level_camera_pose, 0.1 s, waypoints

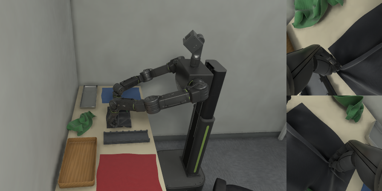R -135 1039 1429, 44 90 7, -89 44 -13, 0, tips 12 36 104, 17 44 106, 2 39 106, -11 38 102, -23 40 92. L -126 1037 1250, 49 87 9, 85 -50 15, 0, tips 13 -37 104, 19 -42 106, 3 -36 104, -10 -38 102, -23 -40 92. Base. Camera 1069, 4 52 85, 100 -7 0
R466760607544590507411544487000t500500500i500500500m500500500r500500500l500500500 L469759563549587509585450515000t500500500i500500500m500500500r500500500l500500500 B500500500

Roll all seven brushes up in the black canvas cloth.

R466761607548588507413548488000t504528484i499482492m503491495r500501500 L468761562550586508585450513000t504472484i496519491m501507496r500499500 B500501500
